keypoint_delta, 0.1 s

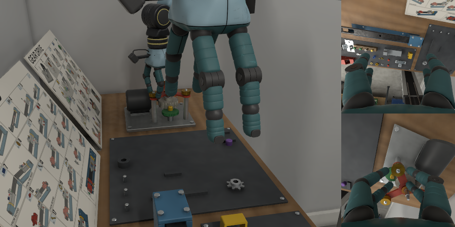R -40 329 950, 0 100 0, -50 0 87, 34, tips 18 -25 131, 19 25 130, -19 26 131, -19 -19 129. L 36 130 338, 0 100 0, -31 0 95, 112, tips 19 66 131, 19 -66 131, -19 -66 131, -19 66 131. Base. Camera 1286, -1 39 92, 100 2 0

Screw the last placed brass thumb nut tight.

R497500504515500505487500495t501500500i500501501m500500500r500494501 L500500500500500500500500500 B500500500
